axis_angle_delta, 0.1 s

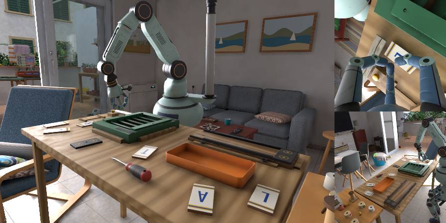R 225 -207 68, -39 9 -92, 89 -21 -40, 9, tips 0 -14 133, 16 10 133, -3 2 133. Base. Camera 1191 591 319, -87 -45 -21, -47 88 3

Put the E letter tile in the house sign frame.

gripper: 0.3; thumb: 0.0 0.5 0.0; index: -0.5 -0.3 0.0; middle: 0.0 0.0 0.0
base: 0.0 0.0 0.0
